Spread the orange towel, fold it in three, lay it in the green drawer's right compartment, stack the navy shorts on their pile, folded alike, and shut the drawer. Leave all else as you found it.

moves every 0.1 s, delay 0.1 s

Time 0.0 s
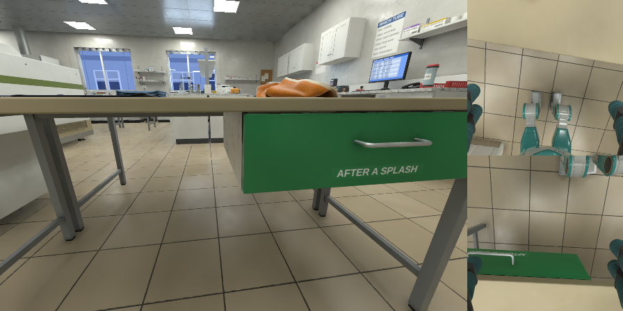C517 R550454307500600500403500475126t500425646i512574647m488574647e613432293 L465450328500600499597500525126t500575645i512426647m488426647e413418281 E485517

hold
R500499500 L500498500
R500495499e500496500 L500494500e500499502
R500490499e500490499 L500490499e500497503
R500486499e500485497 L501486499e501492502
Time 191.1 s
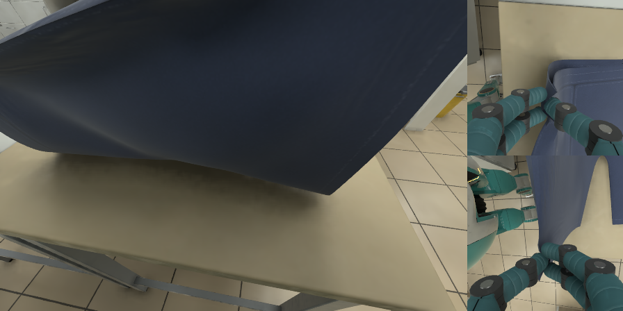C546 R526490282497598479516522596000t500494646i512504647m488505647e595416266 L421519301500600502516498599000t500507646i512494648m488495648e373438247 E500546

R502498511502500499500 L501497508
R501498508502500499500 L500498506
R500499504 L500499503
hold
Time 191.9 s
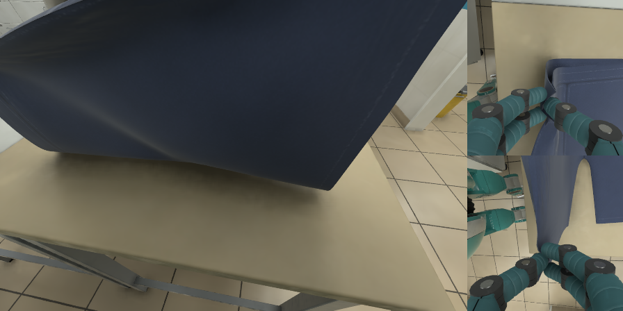C546 R527489288498598483516518597000t500494646i512504647m488505647e595417267 L422518305500600500516500599000t500507646i512494648m488495648e374438250 E500546

hold
hold
hold
hold
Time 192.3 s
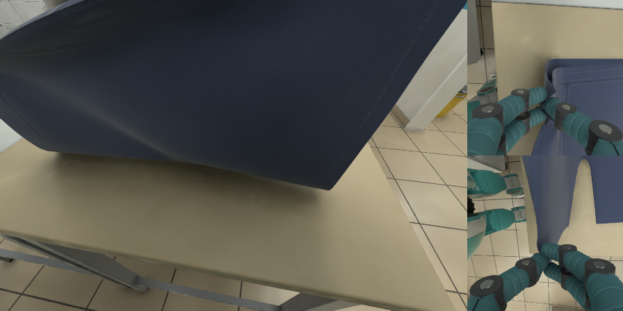C546 R527489288497598483516518597000t500494646i512504647m488505647e595417267 L422518305500600500516500599000t500507646i512494648m488495648e374438250 E500546

hold
hold
hold
R501500503 L500500502
R501500506501500500500 L500500505
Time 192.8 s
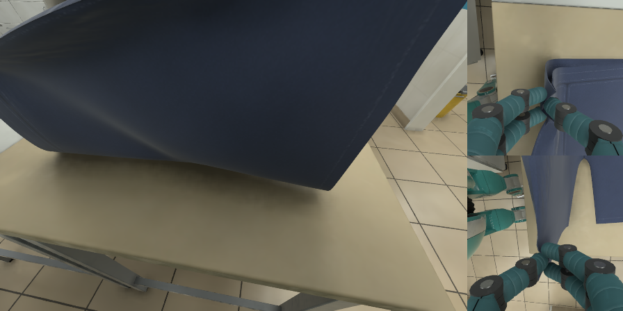C546 R527489288497598483516518597000t500494646i512504647m488505647e595417267 L422518305500600500516500599000t500507646i512494648m488495648e374438250 E500546

R502500510 L501500508
R502500513502500500500 L502500510
R502500517 L502500513
R503499519502500500500 L502500516
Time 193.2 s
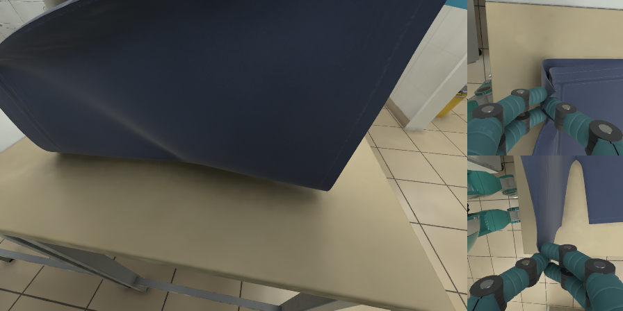C546 R528489294497599485516515597000t500494646i512504647m488505647e594418268 L423518310500600500516500599000t500507646i512494648m488495648e376438254 E500546

R503499521503499499500 L502500517501500500500
R502500521503499499500 L502500517
R502500520503500500500 L502500516
R503500520503500500500 L502500516
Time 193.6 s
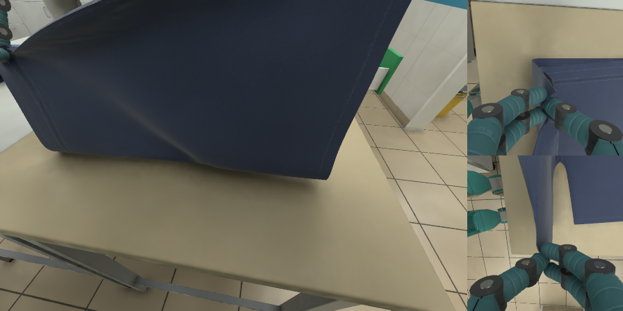C546 R529489302498599488516512598000t500494646i512504647m488505647e592419270 L424518316501600501516499599000t500507646i512494648m488495648e379439257 E500546

R503500520503500499500e494500503 L502499516501500500500
R503500520503500499500e493500504 L501500515
R502499520503500500500e494501504 L501500514501500500500
R503500519502500500500 L502501514
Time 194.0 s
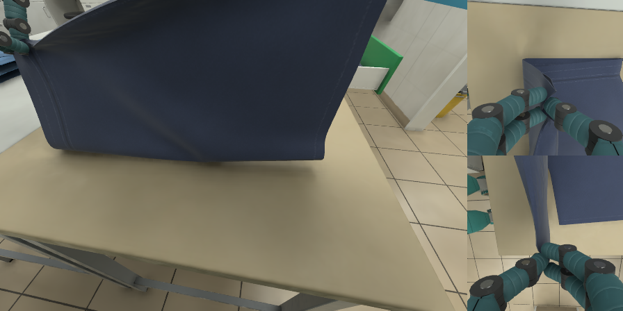C546 R530489311499600492516508598000t500494646i512504647m488505647e590419271 L424518323501600502516498599000t500507646i512494648m488495648e382440261 E500546

R503499518503500500500 L503499514501500500500
R502500518503500499500 L502500513
R502500517503500499500 L501500512501500500500
R502500517 L501500512
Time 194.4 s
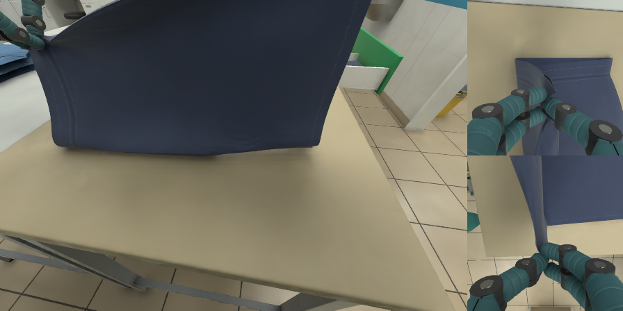C546 R531489319500600496516504599000t500494646i512504647m488505647e588421273 L425518329501600502516498599000t500507646i512494648m488495648e385441265 E500546

R502500517503500500500 L501500512501500500500
R502500516503500500500 L501500511
R502500515503500500500 L501500510
R502502515 L501501509501500500500
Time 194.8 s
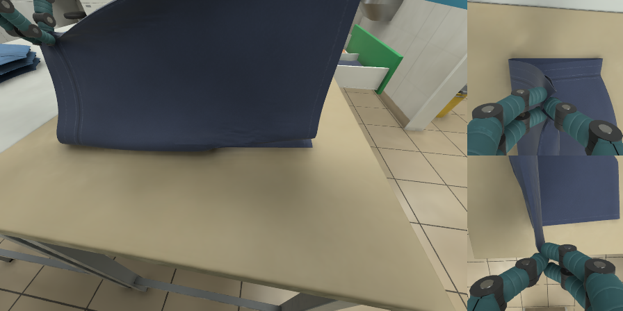C546 R532489326500600499516501599000t500494646i512504647m488505647e586423275 L426518334501600503516497599000t500507646i512494648m488495648e388442268 E500546

R502504515502500499500 L501502509
R502506515e493502504 L501503510e507500506
R502508515502500500500 L501504509
R501510514502500500500 L501505509501500500500
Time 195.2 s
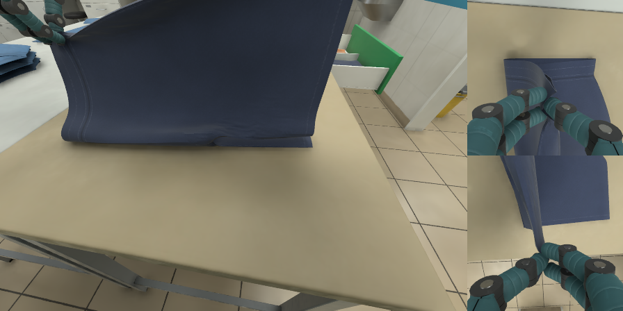C546 R533491333501600502516498599000t500494646i512504647m488505647e583424277 L427519338501600504516496599000t500507646i512494648m488495648e390443271 E500546

R502512514502500500500 L501507508
R502514514502500500500 L501508508
R502516513 L501509508501500500500
R502516513502500499500 L501510508
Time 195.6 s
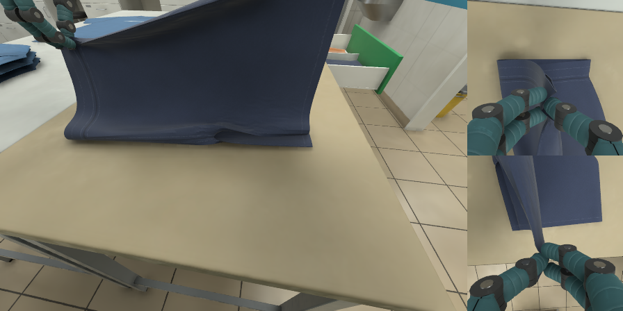C546 R533497339501600504516496599000t500494646i512504647m488505647e581428280 L427522341501600505516495599000t500507646i512494648m488495648e393445273 E500546

R501518512 L500510508
R501519512502500500500 L501511507501500500500
R502521512 L501511506
R501521512502500500500 L500511506
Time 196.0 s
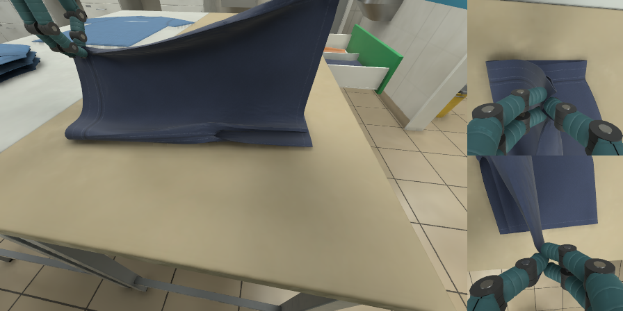C546 R534505345501600507516493599000t500494646i512504647m488505647e579433283 L427527345501600506516494599000t500507646i512494648m488495648e395448275 E500546

R501521511e493510505 L500512506
R501521510502500500500 L501512505501500500500
R500518509 L500510504
R501515507501500499500 L500509502
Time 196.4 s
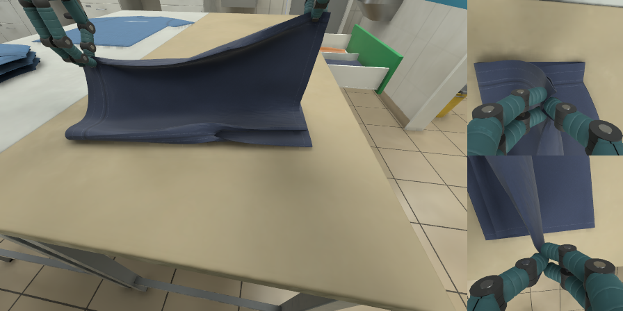C546 R534514349501600509516491598000t500494646i512504647m488505647e577438285 L428532347501600507516493599000t500507646i512494648m488495648e397451277 E500546

R501511505501500500500 L500506502
R500507503502500500500 L500504502
R500503501
R500501500
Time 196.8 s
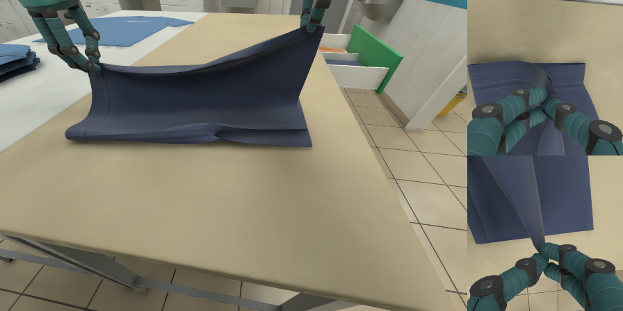C546 R535519351502599511516489598000t500494646i512504647m488505647e576442286 L428534348501600507516493599000t500507646i512494648m488495648e398453278 E500546

hold
Rm500481490
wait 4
R500498500 L500498500
R500497500e503498502 L500497500e495498500
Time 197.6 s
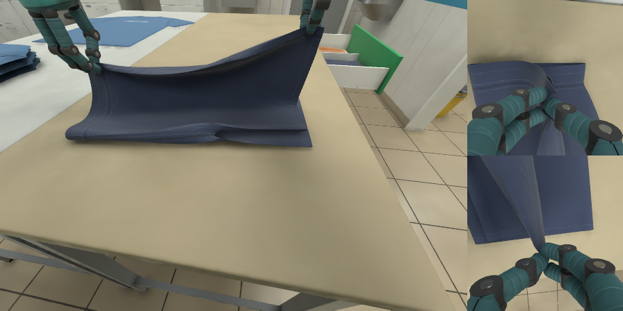C546 R535519351502599511516489598000t500494646i512504647m488505647e576442286 L428534348501600507516493599000t500507646i512494648m488495648e398453278 E500546

R500497500e507498504 L500497500e492499502
Re510501507 L499500500500500500500e489502503
R500495501e511501506 L500496501e487503502
Re511504506 Le487506502
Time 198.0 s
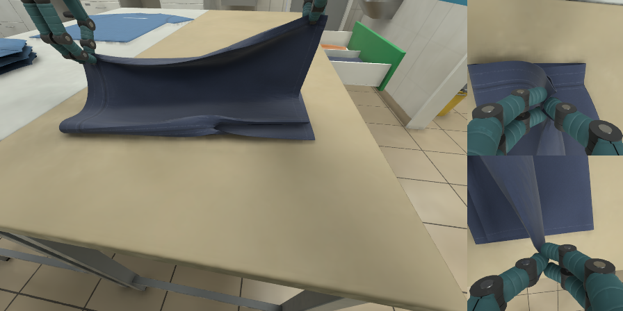C546 R535513351502599510516489598000t500494646i512504647m488505647e578436288 L428529348501600507516493599000t500507646i512494648m488495648e395448279 E500546

R500496500e511507506 Le488508502
Re510510506 Le489511502
R500497500e509511504 Le490513501
R500498500e507511503 L500498500e492513501
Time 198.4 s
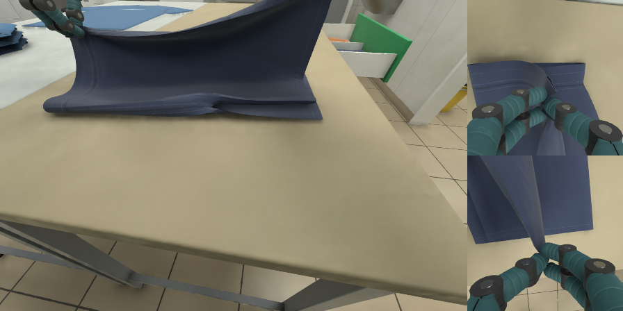C546 R535502352502599511516489598000t500494646i512504647m488505647e583429292 L428517349501600507516493598000t500507646i512494648m488495648e390441281 E500546

R500499500e505512503 L500499500e493514501
Re505515503 Le494517501
R500499500e504513502 L500499500e495514500
Re502510501 Le497511500
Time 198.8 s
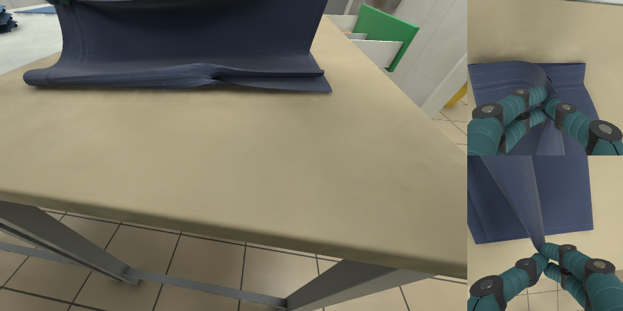C546 R535490354502599511516489598000t500494646i512504647m488505647e586423295 L428506350501600507516493598000t500507646i512494648m488495648e387437283 E500546

R500501500 L500501500
Re500507502 L500502500e499507501
Le499504500
hold
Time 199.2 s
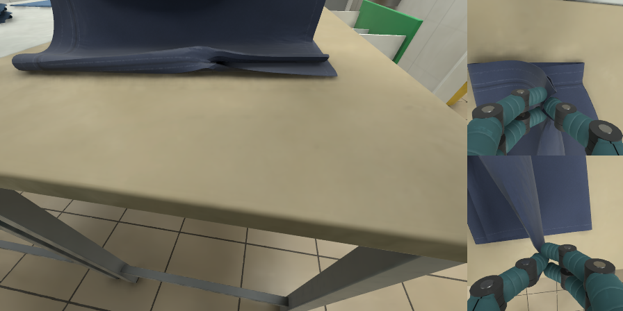C546 R534485355502599511516489598000t500494646i512504647m488505647e586421296 L428501351501600507516493598000t500507646i512494648m488495648e386435284 E500546

hold
R500502500499500500500
R500502500
hold
